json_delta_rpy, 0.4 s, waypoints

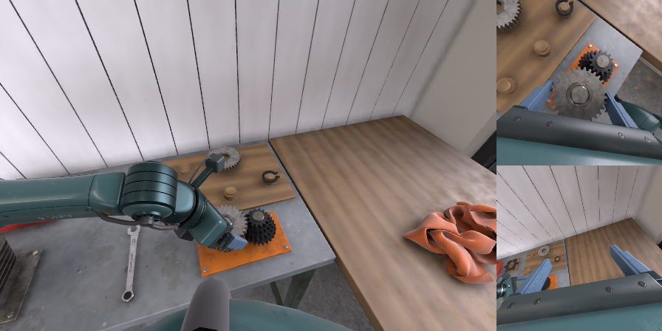R 329 -385 408, 83 9 -55, 8 -100 -4, 110. L 367 1 75, 26 -40 -88, -84 -54 -1, 94. Base. Head -8 43. Camera 112 -12 476, 72 -10 -68, -14 -99 0

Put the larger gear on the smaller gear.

{"right": {"position": {"x": -0.2, "y": 0.0, "z": 0.1}}, "left": {"position": {"x": -0.5, "y": 0.0, "z": -18.5}, "rotation": {"roll": 0.0, "pitch": 0.1, "yaw": -0.5}, "grip": 0.72}, "base": {"forward": -0.1, "left": 0.1, "turn_left": 0.0}}
